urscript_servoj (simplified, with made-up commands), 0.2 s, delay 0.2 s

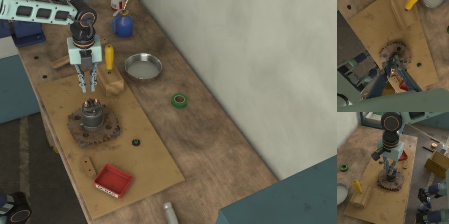R joints -24 16 -13 101 3 64 -67, 474 106 180, -1 -1 -100, 98 -21 -1, 14. Torso joints 357. Camera 225 -786 1125, 35 55 -76, 89 -46 8
servoj([-0.4221, 0.2867, -0.2197, 1.7619, 0.0602, 1.1100, -1.1715])
rq_move(229)
set_torso([0.357])

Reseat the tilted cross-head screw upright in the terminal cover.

servoj([-0.3564, 0.2775, -0.1473, 1.7705, 0.0428, 1.1044, -1.5917])
